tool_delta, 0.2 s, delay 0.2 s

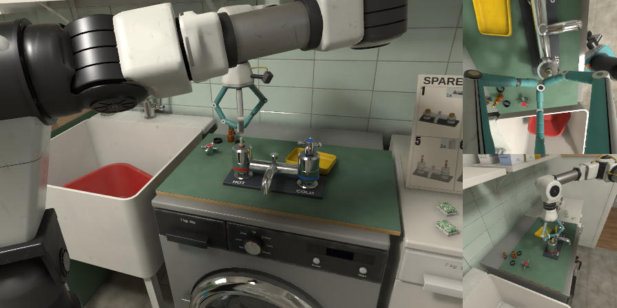R 1 396 828, 0 100 0, -86 0 -51, 10, tips 0 -10 167, 11 6 167, -10 6 167. Base. Camera 1383, -3 48 88, 100 6 0

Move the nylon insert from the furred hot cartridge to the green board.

R436464570500500462490t500502499i496498498m503498499 B500500500
